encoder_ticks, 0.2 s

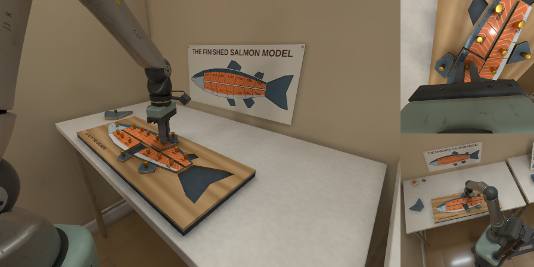R joints 19 21 -4 116 3 44 80, 451 -170 879, 0 0 -100, -96 26 0, 12. Torso joints 445. Base. Camera -146 -339 1172, 91 7 -42, 7 -100 -2
2263,2283,1997,3366,2077,2544,2962,12,445,0,0,2048

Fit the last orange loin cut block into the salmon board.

2263,2289,1997,3369,2078,2535,2961,0,445,0,0,2048
